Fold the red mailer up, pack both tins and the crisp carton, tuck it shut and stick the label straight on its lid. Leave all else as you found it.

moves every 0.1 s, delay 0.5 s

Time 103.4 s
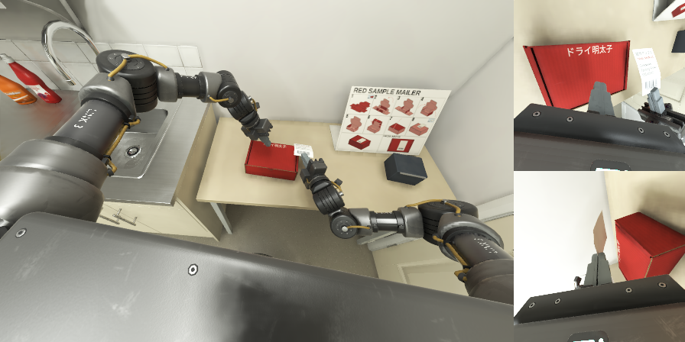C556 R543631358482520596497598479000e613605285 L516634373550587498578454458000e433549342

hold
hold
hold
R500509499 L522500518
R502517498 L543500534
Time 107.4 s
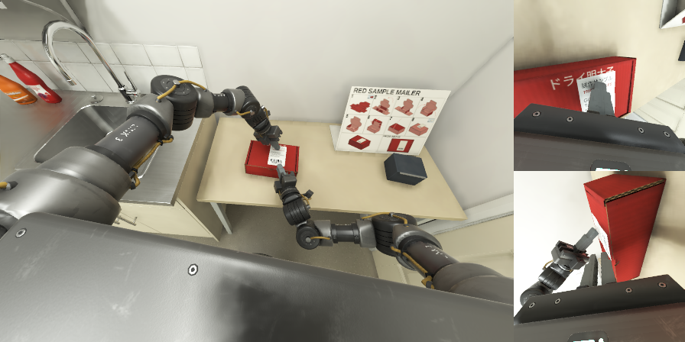C556 R530642350481520596497598479008e606617274 L528649380550586498578454457000e452560341

R514497496500500500500
hold
L499502500
L499498500
L499493498
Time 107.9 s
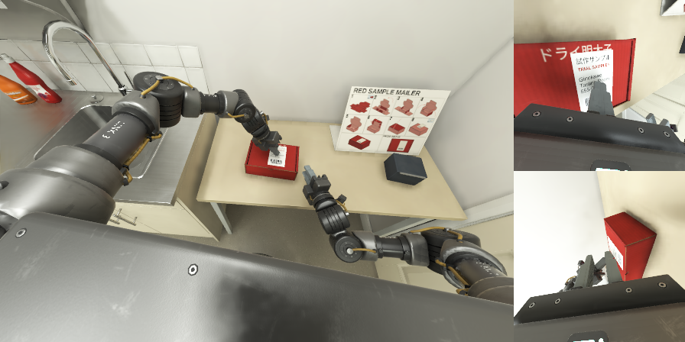C556 R555633341481519596497598480035e629608264 L526649371550586498578454458000e444560342

L497491484
L495492469
L495502472e485499500
L497510487
L500511498
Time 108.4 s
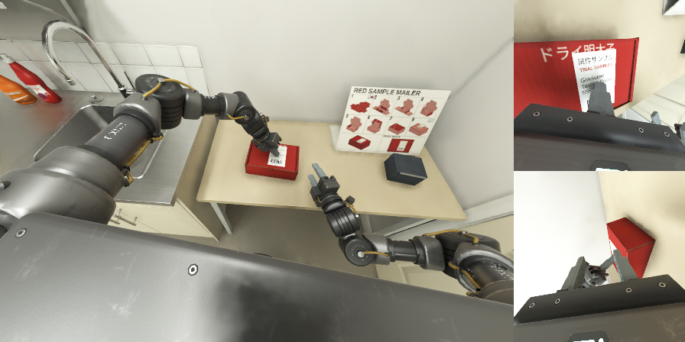C556 R556633341481520596497598479050e629608264 L526649371550586498578454458000e444560342

hold
hold
hold
R500500500 L494478500500500500510
L487457500500500500523
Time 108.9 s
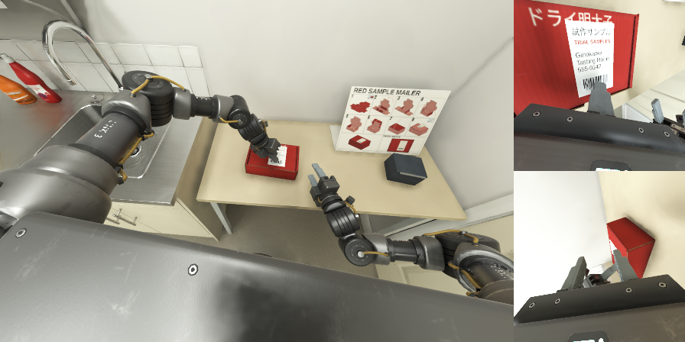C556 R556632341481520596497598480050e629608264 L524649362550586498578454457000e439560342

L471451502
L456461500500500500531
L447468501
L446469501499500500523e450474489
L446469502
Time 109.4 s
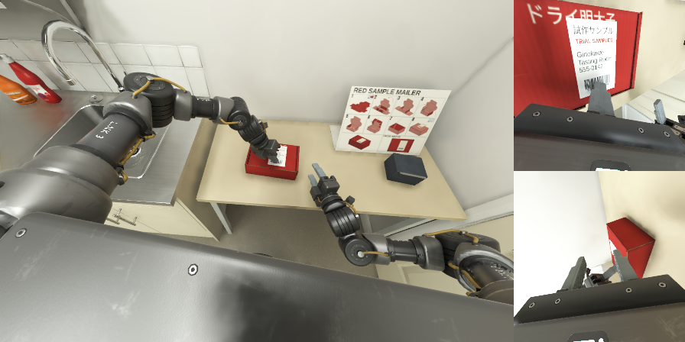C556 R556633341481520596497598479050e629608264 L523644362550586498578454458003e434554342

L450471501
L468482500
L487493500500501500500
hold
hold
